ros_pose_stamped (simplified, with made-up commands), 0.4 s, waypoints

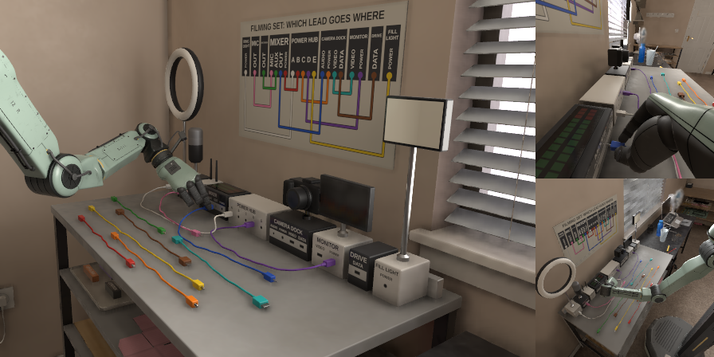R 646 253 844, 53 0 -84, 3 -100 2, 1, tips 19 42 149, 21 69 151, 8 54 76, -14 52 68. Base. Camera 209 -1006 1217, 44 87 -22, 89 -45 3
pose: {position: {x: 0.6460, y: 0.2530, z: 0.8445}, orientation: {x: 0.960, y: 0.016, z: 0.278, w: 0.006}}
gripper: {position: 0.0006}
thumb: {thumb_x: 0.0187, thumb_y: 0.0420, thumb_z: 0.1487}
index: {index_x: 0.0214, index_y: 0.0692, index_z: 0.1508}
middle: {middle_x: 0.0085, middle_y: 0.0543, middle_z: 0.0761}
ring: {ring_x: -0.0135, ring_y: 0.0517, ring_z: 0.0678}
base: {forward: 0.0000, left: 0.0000, turn_left: 0.000}

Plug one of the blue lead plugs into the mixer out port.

pose: {position: {x: 0.6504, y: 0.2543, z: 0.8454}, orientation: {x: 0.961, y: 0.020, z: 0.277, w: 0.006}}
gripper: {position: 0.0000}
thumb: {thumb_x: 0.0215, thumb_y: 0.0544, thumb_z: 0.1445}
index: {index_x: 0.0235, index_y: 0.0562, index_z: 0.1458}
middle: {middle_x: 0.0085, middle_y: 0.0543, middle_z: 0.0762}
ring: {ring_x: -0.0135, ring_y: 0.0512, ring_z: 0.0669}
